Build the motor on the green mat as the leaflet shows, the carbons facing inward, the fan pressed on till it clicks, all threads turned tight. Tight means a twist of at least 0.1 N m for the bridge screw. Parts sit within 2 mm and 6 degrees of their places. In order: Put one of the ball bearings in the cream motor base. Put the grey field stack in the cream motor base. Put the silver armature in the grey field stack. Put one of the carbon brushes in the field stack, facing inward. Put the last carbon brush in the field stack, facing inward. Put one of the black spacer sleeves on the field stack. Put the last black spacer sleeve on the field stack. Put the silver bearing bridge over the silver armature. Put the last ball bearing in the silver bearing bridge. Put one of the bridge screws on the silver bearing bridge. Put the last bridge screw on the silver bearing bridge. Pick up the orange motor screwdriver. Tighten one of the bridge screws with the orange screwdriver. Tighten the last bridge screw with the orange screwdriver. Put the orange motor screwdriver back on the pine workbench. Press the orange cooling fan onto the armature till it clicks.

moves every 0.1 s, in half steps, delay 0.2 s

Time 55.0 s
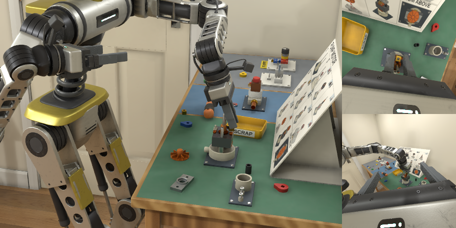C525 R475601555582507556557487419110e393654550 L551662589535593493480500402025e538606665

L500482500
L500488500
hold
L500498500
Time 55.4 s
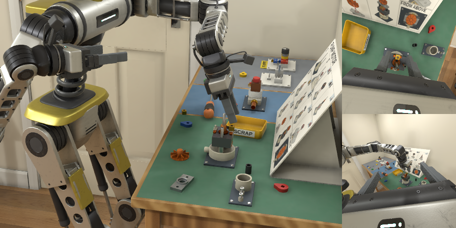C525 R475601555582507556557487419110e393654550 L551657589535593493480500402044e538604665

hold
hold
R511502512497496503488 L505498517
R524504527497492507476 L509496536500500497500
R543506545494486511500 L518494561
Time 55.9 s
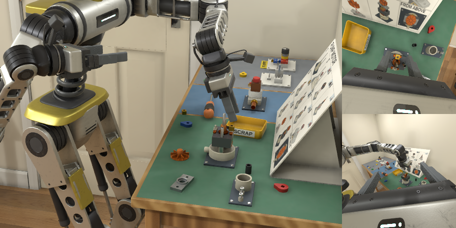C525 R475601555582507556557487419109e394654549 L551657589535593493480500402044e539604666

R556510558491482514488 L521492582500498497500
R565516566490482515500 L524490594501498496500
R567518570490482512487 L524490597501500496500
R556518561491486511500 L522492584500500497500
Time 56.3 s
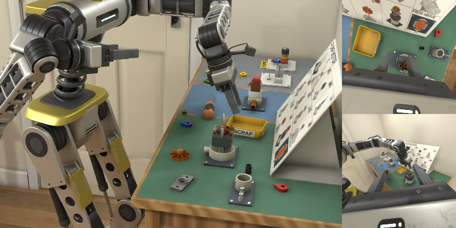C525 R487604568573519566569489428074e396644539 L556655607538592493481500402044e544603683

R542516552492488509500e518418453 L519492569500500497500e503488572
R536514547494488508500e515408456 L515492561500500497500e500488564
R534514540495490506500e528428466 L513494557e499494558
R529514537495492506500e545474480 L514496553501500498500
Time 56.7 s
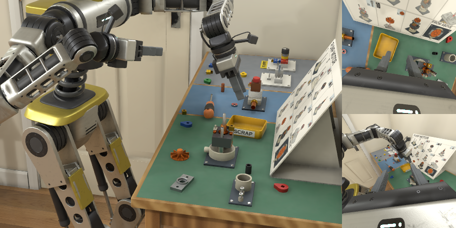C525 R497607579564528572576490436061e401625527 L560653622541591492481500402044e545601700

R528512535493492505497e563514489 L512496548
R527512537493492505497e575536496 L511496547500500497500
R531518551492490507500e591540502 L516494559
R537526571490486510500 L523490583500500497500
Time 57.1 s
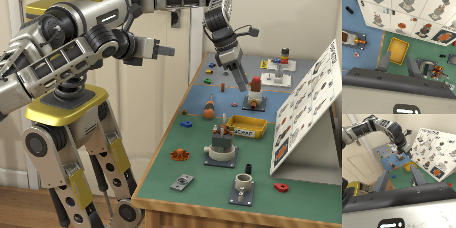C525 R504611589557535575581491442058e414626525 L563652635542590492481500402044e543600712

R542530585487482510500 L526488598498500496500
R539534588486482511500 L525490603499500494500
R532538588486482511500 L525490603501500496500
R526540588485482509500 L526490601500500497500
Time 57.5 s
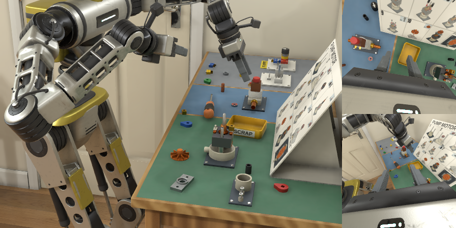C525 R512616604546544577588492453058e440631528 L567650652544589491481500402044e536601732

R522542590485482509500 L526490601498500496500
R518544589485482509500 L526490601499500494500
R514548588485480509500 L526490601501500496500
R510552586484480507500 L526490601501498496500
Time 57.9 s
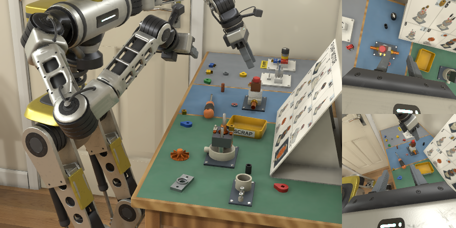C525 R518626624531556577594495466058e462632538 L573648675547587490480499402044e521602750

R505556583483482505500 L524490597499498494500
R500560580483482505500 L522490584
R498566576485482506500 L517492565500500497500
R497574570483482505500 L512494543499500494500
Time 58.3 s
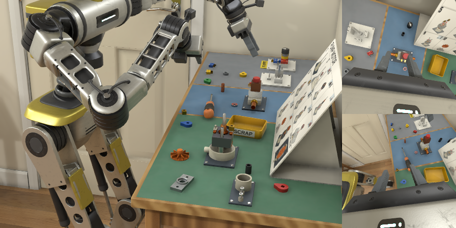C525 R520640646514568572599497483058e476633551 L579645699551586490481500402044e507603761

R493582559482482503500 L507496526
R492588548482482503500 L503498513500500497500
R494586533485484503500 L502500504
R495578519487486503500
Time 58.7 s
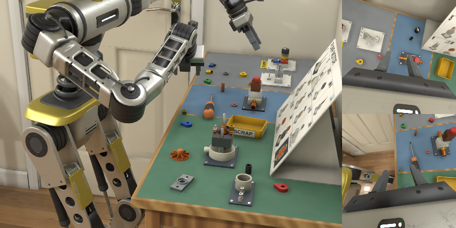C525 R519658659502578563600499498058e484635564 L581644706553584490481500402044e502603763

R497562507492490501500
R499542502496494499500
R500526500
R500512500
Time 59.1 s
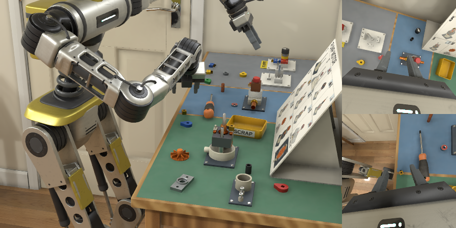C525 R518672662496582557600500506058e484639569 L581644706553584490481500402044e502603763

R500504500
hold
hold
R499512502500488500467
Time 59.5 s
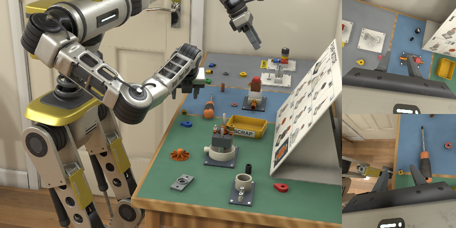C525 R518673662496582557600500506058e484639569 L581644706553584490481500402044e502603763

R497526503500476500500
R499538504500482500500
R499544504
R499540502
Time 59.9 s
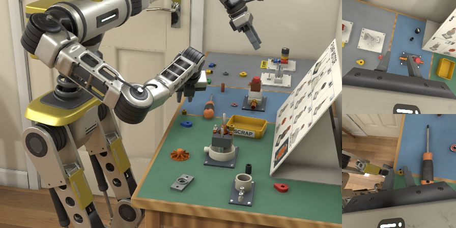C525 R518680663490582556598500518025e484641571 L581644706553584490481500402044e502603763

R500530500
R501518498
R500508500
R500504500
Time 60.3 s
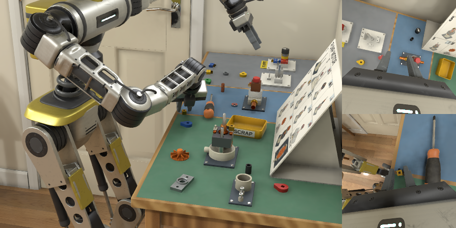C525 R517686663490582556598500518025e482643572 L581644706553584490481500402044e502603763

hold
hold
hold
R500500500500500500475
hold
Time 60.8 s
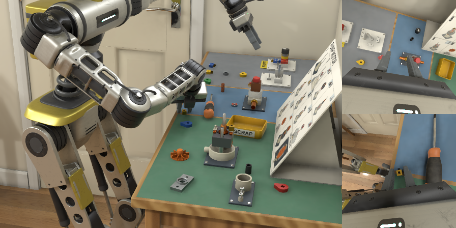C525 R517686663490582556598500518025e482644572 L581644706553584490481500402044e502603763

hold
hold
R500492500
R500476500
R501462498500504500500
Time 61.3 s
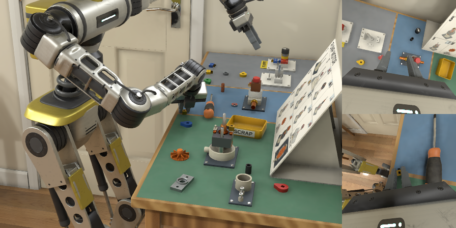C525 R517686663490582556598500518012e482643572 L581644706553584490481500402044e502603763

R503454497500512500500
R504452495500520500500
R506452492500526500500
R509452486502530501500
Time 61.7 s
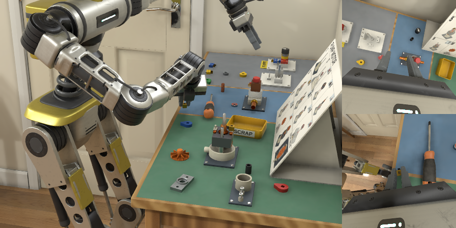C525 R518676662495582557600500509012e484640569 L581644706553584490481500402044e502603763

R509454482502532501500
R510456478500534500500
R511458473500534500500e494492479
R512462469500532500500
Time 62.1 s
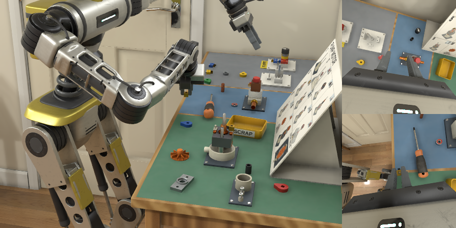C525 R520665658509582557599500484012e483636564 L581644706553584490481500402044e502603763

R514466467500532500500
R515468463500534500500
R514470460500534500500
R515474456499532502500
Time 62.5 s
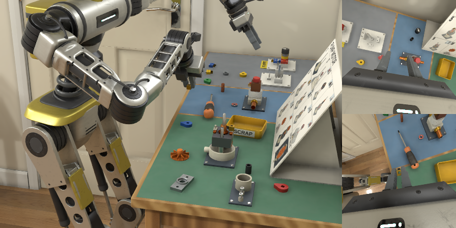C525 R523657651523582553592500460012e481634559 L581644706553584490481500402044e502603763

R515476456499532502500
R515478456500532500500
R517480454500534500500
R516484451500534500500
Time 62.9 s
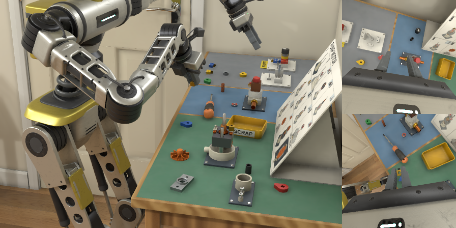C525 R526652641535582545579500438012e479632554 L581644706553584490481500402044e502603763

R516484451500532500500
R515486450500532500500
R515488450500532500500
R515488450500532500500
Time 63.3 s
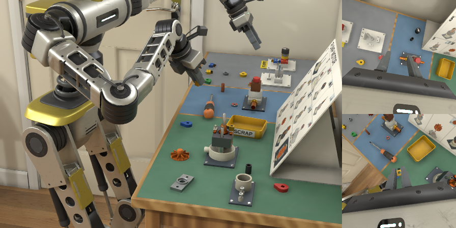C525 R529649631544582536563501422012e477630550 L581644706553584490481500402044e502603763

R516490449499534502500
R516492449497534500500
R514494447498532499500
R513494449500532500500
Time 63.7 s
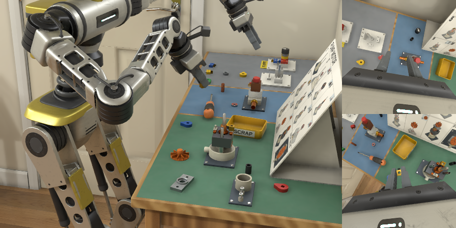C525 R533646618553582522538500407012e475629547 L581644706553584490481500402044e502603763

R513496449500534500500
R514498447500534500500
R513500446500532500500
R512504448500532500500
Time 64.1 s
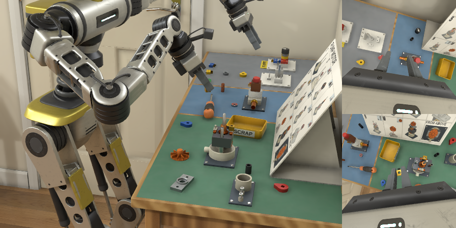C525 R536645608557582510516500401012e472628544 L581644706553584490481500402044e502603763

R512508448500534500500
R512514450500530500500
R511522455497526500500
R508536468497518500500
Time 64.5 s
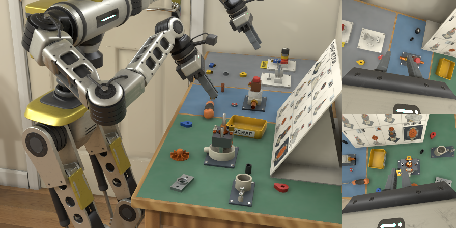C525 R538646596557582495491501400012e470628542 L581644706553584490481500402044e502603763

R504548485500508500500
R500548497
R499538502
R499524502500500500500
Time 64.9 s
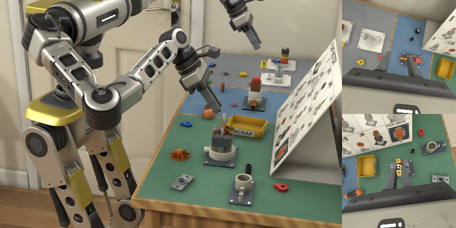C525 R540655591556582489480500402012e467632542 L581644706553584490481500402044e502603763

R500512500
hold
R500502500
hold
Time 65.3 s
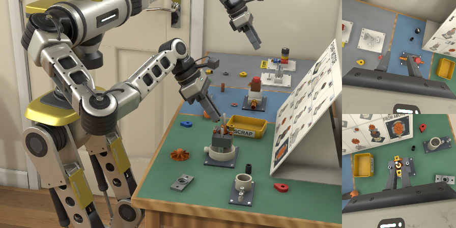C525 R540660591556582489480500402012e466634542 L581644706553584490481500402044e502603763

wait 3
R500502500500502500500
R502504501500506500500
R502506501500506500500
R502508501
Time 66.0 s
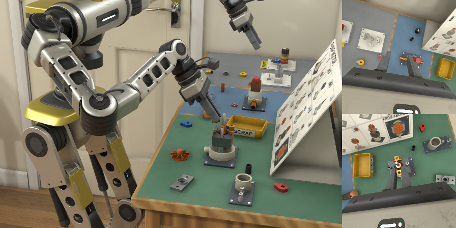C525 R540660591556582488479500402012e467634542 L581644706553584490481500402044e502603763

R500510500
R500510500
R500510500
R500510500
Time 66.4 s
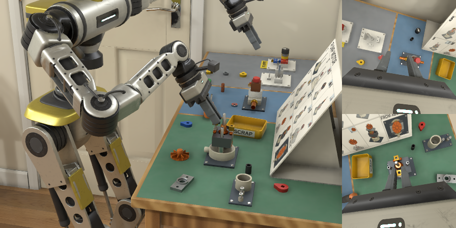C525 R540662591556582487477500403012e466635543 L581644706553584490481500402044e502603763

R500510500
R500508500
R500506500
R500504500
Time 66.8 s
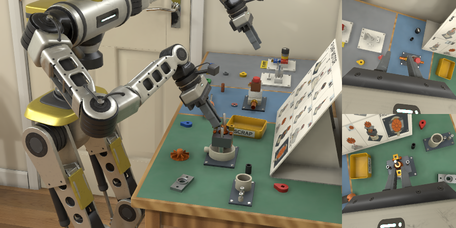C525 R540664591556582487477500403012e466636543 L581644706553584490481500402044e502603763

hold
hold
R500502500500500500510
R500500500500500500509
hold
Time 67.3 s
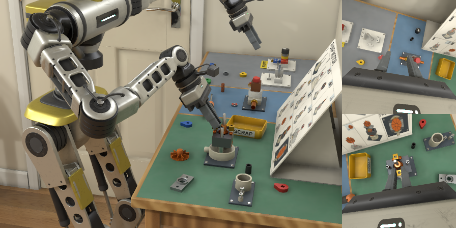C525 R540665591556582487477500403012e466636543 L581644706553584490481500402044e502603763

R500496500
R500492500
R500484500
R500476500
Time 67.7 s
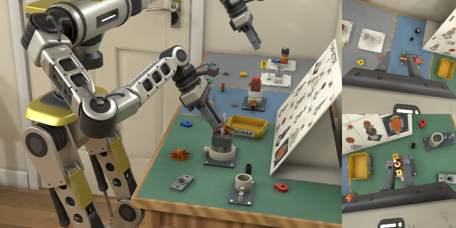C525 R540664591556582487477500403021e466636543 L581644706553584490481500402044e502603763

R500468500500500500522
R502466501
R500468500
R500474500
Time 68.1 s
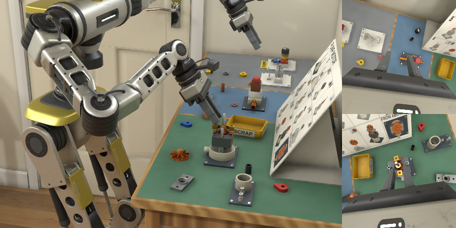C525 R540658591556582487477500403043e468633543 L581644706553584490481500402044e502603763

R500482500
R500492500
hold
hold
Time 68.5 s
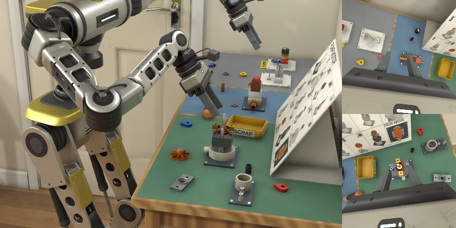C525 R540653591556582487477500403043e469632543 L581644706553584490481500402044e502603763

R509490492500494500504
R519480482500486500509
R536476462500476500500
R550480445500470500504
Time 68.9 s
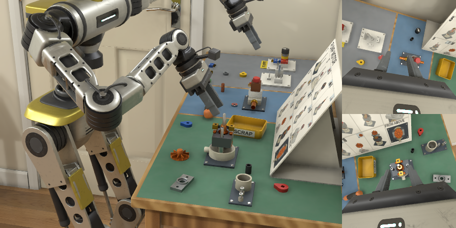C525 R542651589556582490482500402052e468630541 L581644706553584490481500402044e502603763

R560494433500468500500
R564514431500466500504
R556544440501466498500
R545568451501468498500
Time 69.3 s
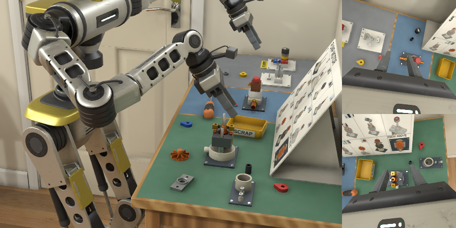C525 R553649577557582502503500400060e465626537 L581644706553584490481500402044e502603763

R528578471498470499500
R514574489498474499500
R504558498500484500500
R500538500
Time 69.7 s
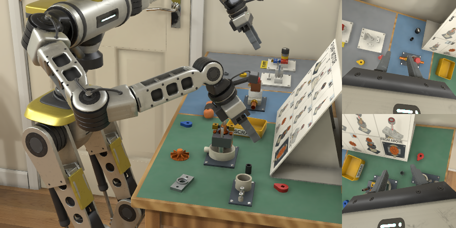C525 R562665568555582517529500404060e463631538 L581644706553584490481500402044e502603763

R499520502
R499510502
hold
hold
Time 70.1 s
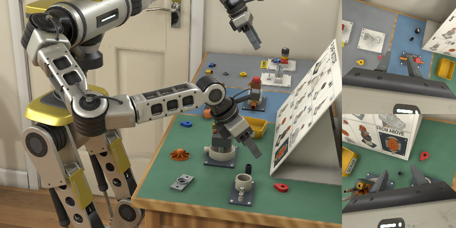C525 R562671568555582518531500405060e462633539 L581644706553584490481500402044e502603763

hold
R499512502500500500466
R499526504
R499538504
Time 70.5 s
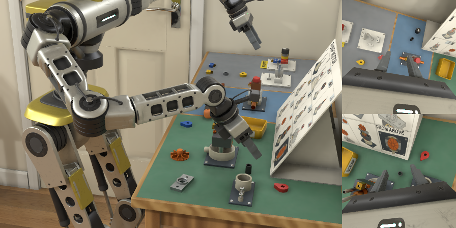C525 R561672568555582518531500405042e462634539 L581644706553584490481500402044e502603763

R500544503497498500500
R499542502
R500532500500500500500
R500518500
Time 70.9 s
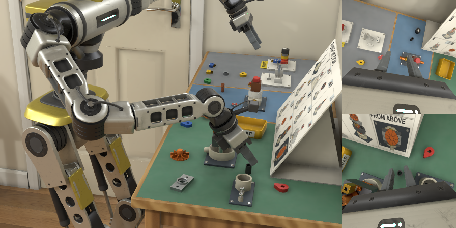C525 R561682569554582518532499405026e462637540 L581644706553584490481500402044e502603763

R500508500
hold
hold
hold
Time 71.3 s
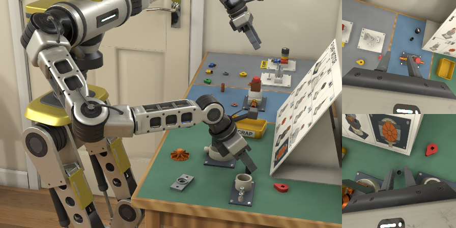C525 R561684569554582518532500405026e462638541 L581644706553584490481500402044e502603763

R500500500500500500473
hold
hold
hold
R500492500
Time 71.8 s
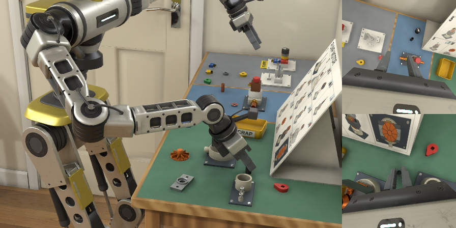C525 R561684569554582518532500405014e462638541 L581644706553584490481500402044e502603763

R500478500
R500464500500496500500
R499454502500490500500
R496448505500482500500
R494446508500474500500
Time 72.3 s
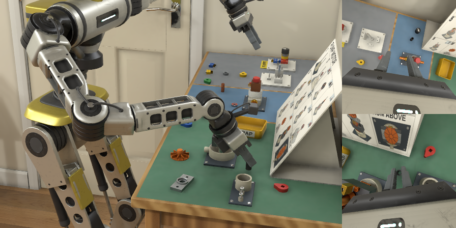C525 R561678569554582519534499406014e462635539 L581644706553584490481500402044e502603763

R490448510500468500500
R487448513502466501500
R485450516502468501500
R479454519500468500500
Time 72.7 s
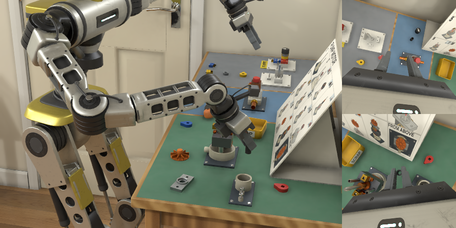C525 R559664571548582531555500417014e463630537 L581644706553584490481500402044e502603763

R474456523500468500500
R470460525500468500500
R465466528500466500500
R462474531500466500500
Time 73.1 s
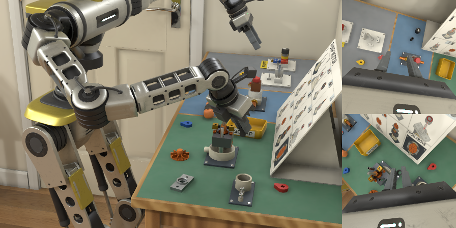C525 R554656576540582541572500430014e464626536 L581644706553584490481500402044e502603763

R461484533500470500500
R461498533500474500500
R470514525502482501500
R486524511500492503500
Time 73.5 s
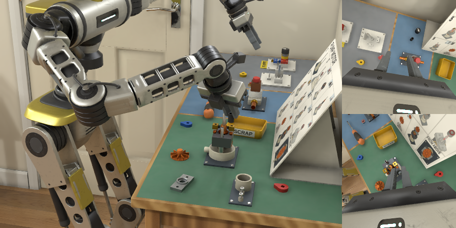C525 R545651583529582550588499452014e463625535 L581644706553584490481500402044e502603763

R496522502
R500512500500500500500
R500506500
hold
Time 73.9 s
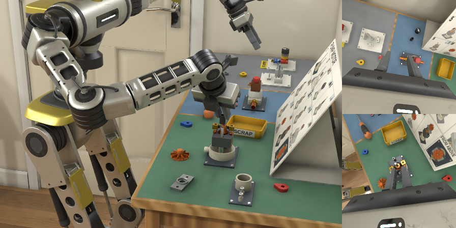C525 R543655585526582551589500455014e462627535 L581644706553584490481500402044e502603763

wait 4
R502500501
R502504501
R502506501
R502508501
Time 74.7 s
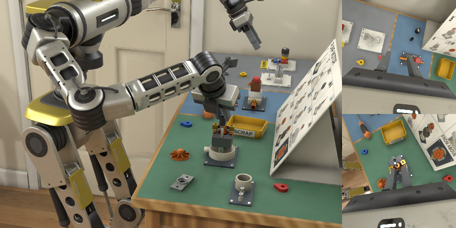C525 R543656585526582551589500455014e462628536 L581644706553584490481500402044e502603763

R500510500
R500512500
R500510500
R500510500
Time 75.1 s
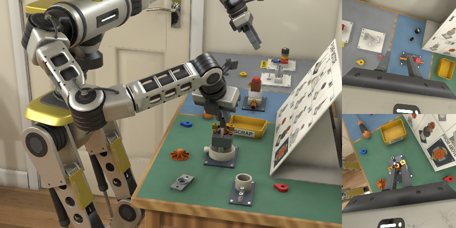C525 R543658585526582551589500455014e462628536 L581644706553584490481500402044e502603763

R501512498
R501510498
R500510500
R500510500
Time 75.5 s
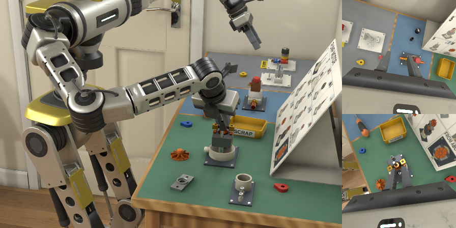C525 R543660585526582551589500455014e461629536 L581644706553584490481500402044e502603763

R500510500
R500510500
R502510501
R500510500
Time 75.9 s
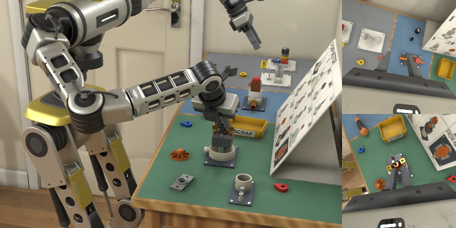C525 R543662585526582551589500455014e461630536 L581644706553584490481500402044e502603763

R500510500
R500510500
R500508500
hold
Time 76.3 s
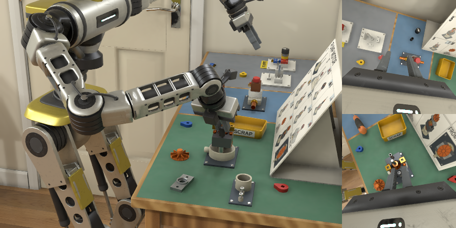C525 R543664585526582551589500455014e461631536 L581644706553584490481500402044e502603763

hold
R500500500500500500510
hold
R500498500
